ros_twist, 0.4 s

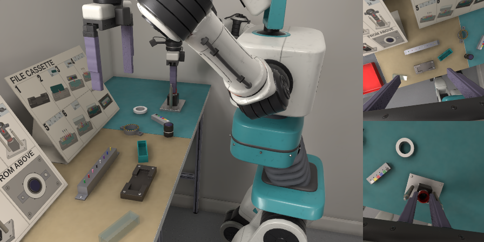R 463 -275 943, 0 0 -100, 29 -96 0, 31. L 399 268 1169, 0 0 -100, 0 -100 0, 128. Base. Camera 0 879 1404, 31 -84 -44, -94 -35 2

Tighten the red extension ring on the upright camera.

right_twist: {linear: {x: 0.000, y: 0.001, z: 0.000}, angular: {x: 0.00, y: 0.01, z: -1.70}}
right_gripper: {position: 0.000}
left_twist: {linear: {x: 0.000, y: 0.000, z: 0.000}, angular: {x: 0.00, y: 0.00, z: 0.00}}
left_gripper: {position: 0.128}
cmd_vel: {linear: {x: 0.000, y: 0.000}, angular: {z: 0.000}}
